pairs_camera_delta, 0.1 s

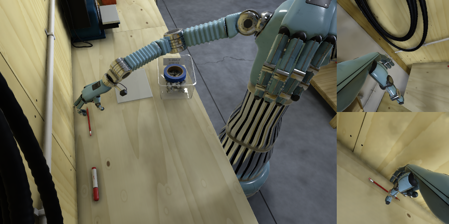R -336 -9 1100, 1 62 79, -96 24 -17, 60, tips 16 51 128, 26 127 127, 7 127 127, -9 63 71, -21 61 63. L 198 -75 459, -1 62 78, 50 -67 55, 108, tips 16 -23 126, 25 -155 127, 6 -155 127, -11 -156 122, -28 -156 103. Camera 1827, 1 -62 -78

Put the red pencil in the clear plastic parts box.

R: position x=-8 y=+18 z=+19 rotation rx=+0.1 ry=-0.6 rz=+0.3 grip=+1 thumb thumb_x=+0 thumb_y=+0 thumb_z=+0 index index_x=+0 index_y=+0 index_z=+0 middle middle_x=+0 middle_y=+0 middle_z=+0 ring ring_x=+0 ring_y=+0 ring_z=+0 little little_x=+1 little_y=+0 little_z=+0 | L: position x=+0 y=+0 z=+0 rotation rx=+0.1 ry=+0.0 rz=+0.0
